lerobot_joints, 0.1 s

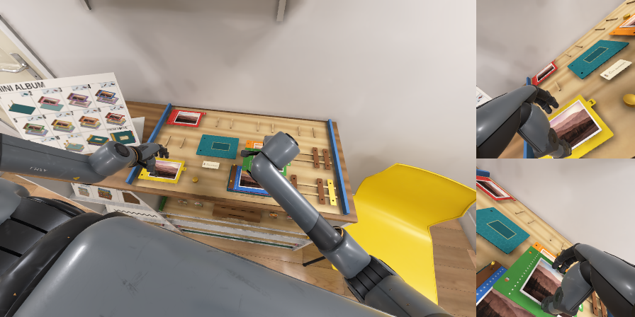R joints 21 13 -52 108 -4 -86 51, 497 40 103, 0 0 -100, 99 16 0, 58, tips 16 9 124, 27 82 124, 6 85 124, -15 78 121. L joints -13 115 -49 123 -27 -23 138, 368 425 60, 0 0 -100, -98 -19 0, 67, tips 17 -5 124, 27 -89 125, 6 -88 125, -16 -88 121. Torso joints 762. Base. Head 19 56. Camera 118 23 645, 53 18 -83, 32 -95 0
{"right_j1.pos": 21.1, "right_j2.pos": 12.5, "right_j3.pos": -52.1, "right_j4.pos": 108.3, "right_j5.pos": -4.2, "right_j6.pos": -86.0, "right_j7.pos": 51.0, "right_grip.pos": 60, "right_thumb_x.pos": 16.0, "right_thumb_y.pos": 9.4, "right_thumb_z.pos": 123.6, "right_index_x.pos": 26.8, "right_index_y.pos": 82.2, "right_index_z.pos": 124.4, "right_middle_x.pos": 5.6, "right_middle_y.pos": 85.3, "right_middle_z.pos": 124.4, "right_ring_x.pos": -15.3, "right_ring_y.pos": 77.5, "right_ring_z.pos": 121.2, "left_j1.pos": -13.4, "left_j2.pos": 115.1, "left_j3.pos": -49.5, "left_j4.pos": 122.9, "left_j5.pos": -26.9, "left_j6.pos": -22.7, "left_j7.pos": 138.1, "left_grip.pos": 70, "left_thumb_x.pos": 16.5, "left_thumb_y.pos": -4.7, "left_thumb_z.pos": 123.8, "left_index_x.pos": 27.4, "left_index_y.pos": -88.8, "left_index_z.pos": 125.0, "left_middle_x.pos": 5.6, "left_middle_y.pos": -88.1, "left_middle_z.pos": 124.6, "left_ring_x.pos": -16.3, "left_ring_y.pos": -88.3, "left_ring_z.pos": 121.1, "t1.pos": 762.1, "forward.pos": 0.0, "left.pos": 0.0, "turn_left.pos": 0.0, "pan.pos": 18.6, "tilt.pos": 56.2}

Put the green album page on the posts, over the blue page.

{"right_j1.pos": 20.7, "right_j2.pos": 13.0, "right_j3.pos": -58.9, "right_j4.pos": 111.4, "right_j5.pos": -6.5, "right_j6.pos": -89.2, "right_j7.pos": 57.0, "right_grip.pos": 45, "right_thumb_x.pos": 17.6, "right_thumb_y.pos": 22.5, "right_thumb_z.pos": 122.6, "right_index_x.pos": 25.7, "right_index_y.pos": 74.7, "right_index_z.pos": 123.6, "right_middle_x.pos": 5.6, "right_middle_y.pos": 80.5, "right_middle_z.pos": 123.7, "right_ring_x.pos": -15.6, "right_ring_y.pos": 78.0, "right_ring_z.pos": 121.1, "left_j1.pos": -13.4, "left_j2.pos": 115.0, "left_j3.pos": -49.4, "left_j4.pos": 122.9, "left_j5.pos": -26.7, "left_j6.pos": -22.8, "left_j7.pos": 137.9, "left_grip.pos": 70, "left_thumb_x.pos": 16.9, "left_thumb_y.pos": -5.0, "left_thumb_z.pos": 123.8, "left_index_x.pos": 27.3, "left_index_y.pos": -88.5, "left_index_z.pos": 125.0, "left_middle_x.pos": 5.6, "left_middle_y.pos": -88.3, "left_middle_z.pos": 124.6, "left_ring_x.pos": -16.5, "left_ring_y.pos": -88.5, "left_ring_z.pos": 121.1, "t1.pos": 762.2, "forward.pos": 0.0, "left.pos": 0.0, "turn_left.pos": 0.0, "pan.pos": 18.7, "tilt.pos": 56.1}
